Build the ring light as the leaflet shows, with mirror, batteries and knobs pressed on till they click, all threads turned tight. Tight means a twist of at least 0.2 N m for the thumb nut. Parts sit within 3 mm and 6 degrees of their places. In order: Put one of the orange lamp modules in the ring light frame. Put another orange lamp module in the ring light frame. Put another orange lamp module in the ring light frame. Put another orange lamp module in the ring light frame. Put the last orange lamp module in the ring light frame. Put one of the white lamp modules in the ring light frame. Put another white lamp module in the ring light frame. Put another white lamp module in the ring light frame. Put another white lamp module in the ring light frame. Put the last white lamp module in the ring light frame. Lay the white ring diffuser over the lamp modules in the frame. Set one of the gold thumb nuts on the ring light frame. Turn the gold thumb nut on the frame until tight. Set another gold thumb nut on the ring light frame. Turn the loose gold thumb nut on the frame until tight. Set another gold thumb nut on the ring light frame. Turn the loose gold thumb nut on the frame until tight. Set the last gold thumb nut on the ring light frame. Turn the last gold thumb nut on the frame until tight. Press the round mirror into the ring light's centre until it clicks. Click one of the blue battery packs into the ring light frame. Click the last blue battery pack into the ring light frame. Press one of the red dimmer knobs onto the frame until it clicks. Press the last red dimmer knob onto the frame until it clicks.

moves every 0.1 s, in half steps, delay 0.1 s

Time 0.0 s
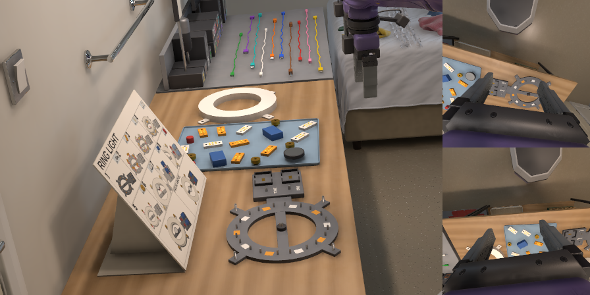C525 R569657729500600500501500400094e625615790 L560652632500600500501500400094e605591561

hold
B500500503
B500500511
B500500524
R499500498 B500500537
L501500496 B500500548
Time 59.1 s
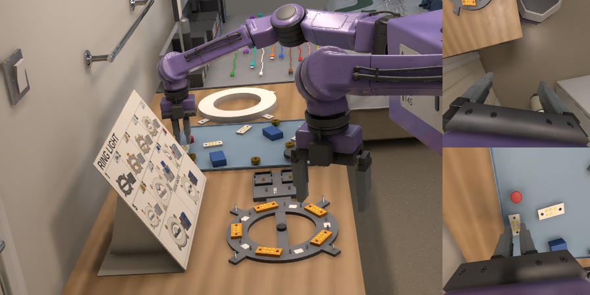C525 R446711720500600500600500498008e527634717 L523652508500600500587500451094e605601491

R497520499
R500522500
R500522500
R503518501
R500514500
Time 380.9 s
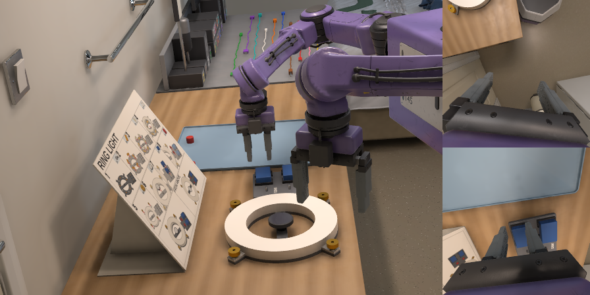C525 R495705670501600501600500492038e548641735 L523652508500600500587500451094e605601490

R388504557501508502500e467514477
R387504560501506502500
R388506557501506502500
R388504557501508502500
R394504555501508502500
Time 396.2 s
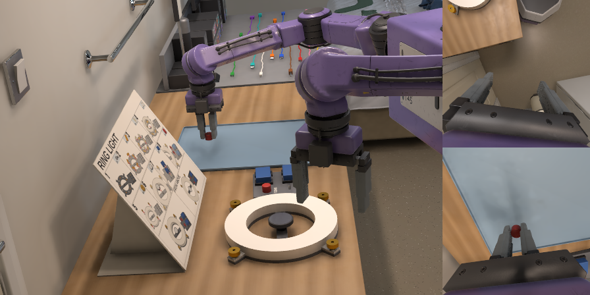C525 R468705707499600501599501483021e548641735 L523652508500600500587500451094e605601490

R577500387
R575500388
R575500388
R575502388499500498500
R575500386e479510486
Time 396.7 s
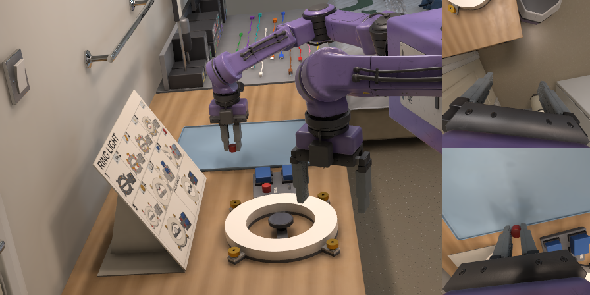C525 R483705686499600501599501483021e549640736 L523652508500600500587500451094e605601490

R575502386e474516483
R575502388
R575500388
R573500388
R570502391
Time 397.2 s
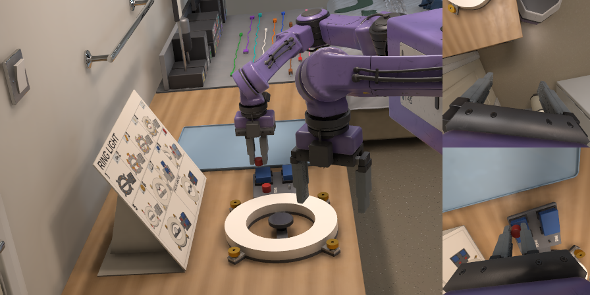C525 R499706662500600501598500483021e544643732 L523652508500600500587500451094e605601490

R568504398e447522452
R555512417
R542518440
R523520467
R510518486
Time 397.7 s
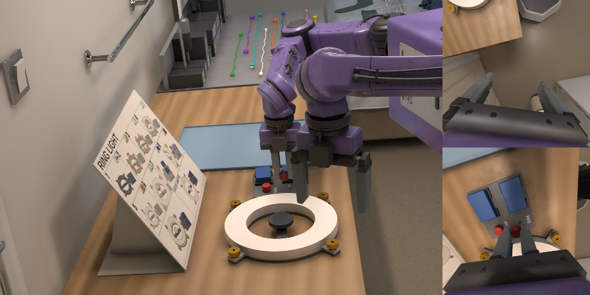C525 R512707642500600501599500483021e533647723 L523652508500600500587500451094e605601490

R503514497
hold
hold
R500502500
hold
hold
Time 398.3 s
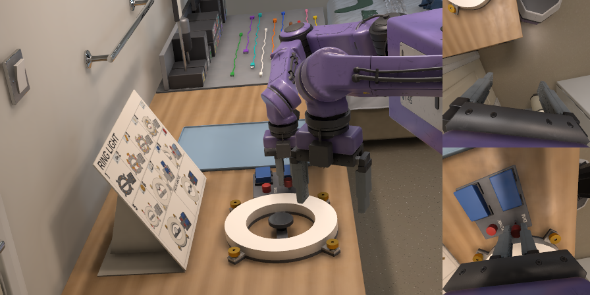C525 R513710640500600500599500483021e532648722 L523652508500600500587500451094e605601490

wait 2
R501500504
R501500510
R502500514
R502502514
R502504514
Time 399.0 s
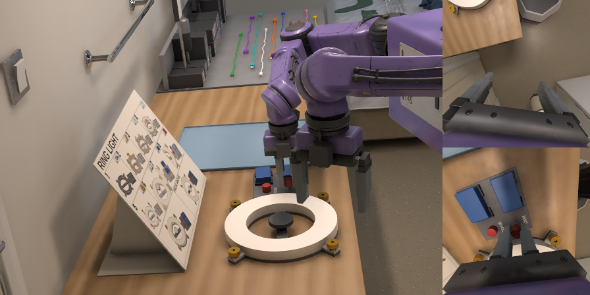C525 R513710642500600500599500483021e533648723 L523652508500600500587500451094e605601490

R501506510
R502506506
R501506502
R501508502
R500510500
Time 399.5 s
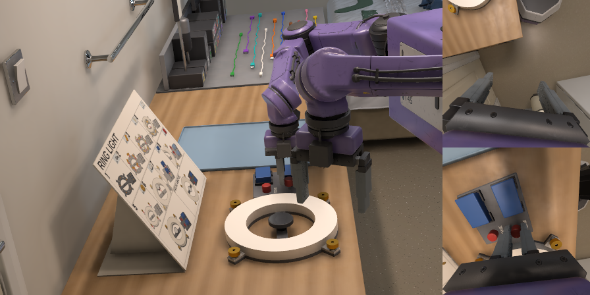C525 R514711643500600500599500483021e535648724 L523652508500600500587500451094e605601490

R500512500
R500512500
R500514500
R500514500
R500514500
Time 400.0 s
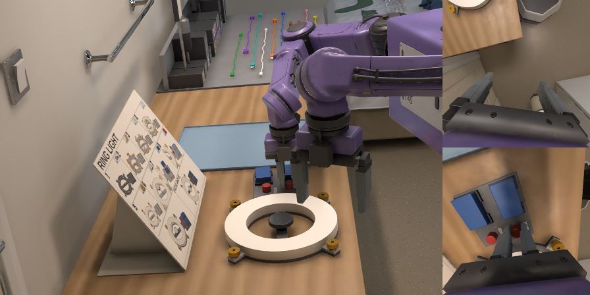C525 R514714643500600500599500483021e535648724 L523652508500600500587500451094e605601490

R501518502
R501522502
R501526502
R501528502
hold
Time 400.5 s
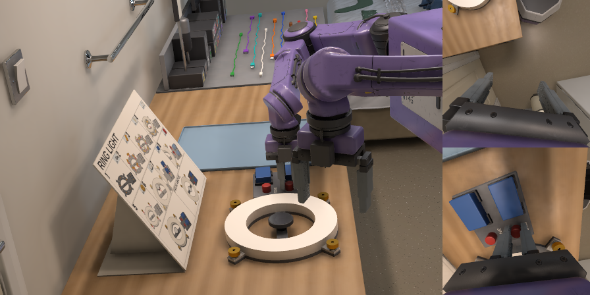C525 R514714643499600500599501483021e535649724 L524652508500600500587500451094e605601490

R499528503
R501528502
R501530502
R499530503
hold
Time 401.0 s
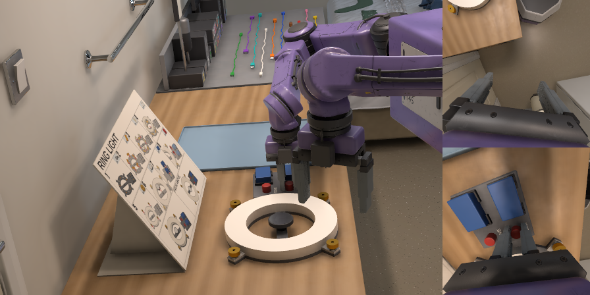C525 R514715643499600500599501483021e535649724 L524652508500600500587500451094e605601490

R499530503
hold
R496502501500500500500
R498502501
hold
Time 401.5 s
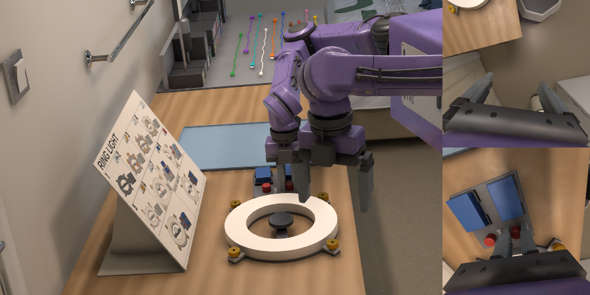C525 R514715643500600500599500483021e535649724 L524652508500600500587500451094e605601490

hold
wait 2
R499502503502500499500
hold
R499500503
hold
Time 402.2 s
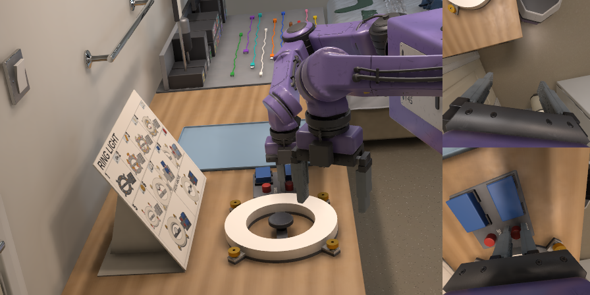C525 R514715643500600500599500483021e535649724 L523652508500600500587500451094e605601490

hold
R499498503
hold
hold
R500500500500500500500
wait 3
R500500500500500500510
hold
R500498500
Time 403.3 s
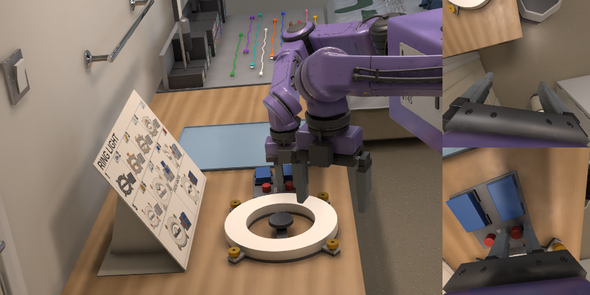C525 R514715643500600500599500483031e535649724 L523652508500600500587500451094e605601490

R501482502
R501458502502500499500
R500424500
R500398500
R500382500e497456503
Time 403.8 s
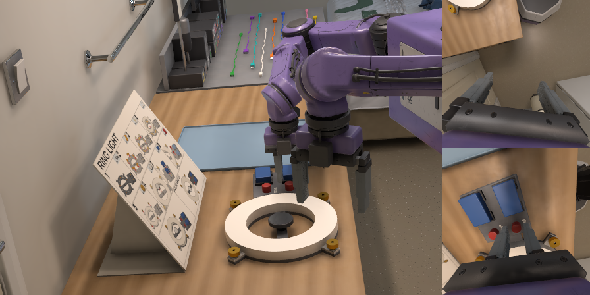C525 R514707643500600501599500483031e534646724 L523652508500600500587500451094e605601490

R500378500500500500540e499462504
R500394500500500500540e496464499
R500414500500500500540e495470497
R500448500499500498523e495482497
Re497492499
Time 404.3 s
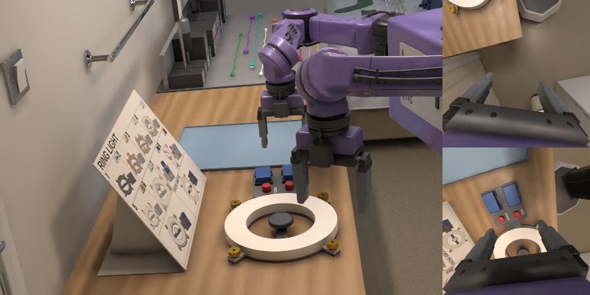C525 R514685644500600500599501483094e534637725 L523652508500600500587500451094e605601490

R500492500
hold
hold
hold
hold
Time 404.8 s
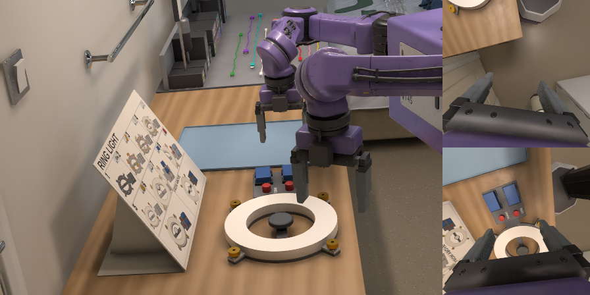C525 R514683644500600500599500483094e534636725 L523652508500600500587500451094e605601490

hold
hold
hold
hold
hold
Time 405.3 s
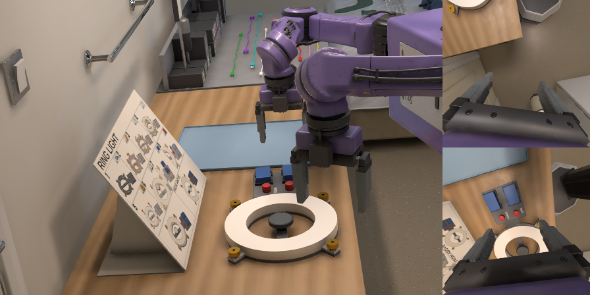C525 R514683644500600500599500483094e534636725 L523652508500600500587500451094e605601490

done
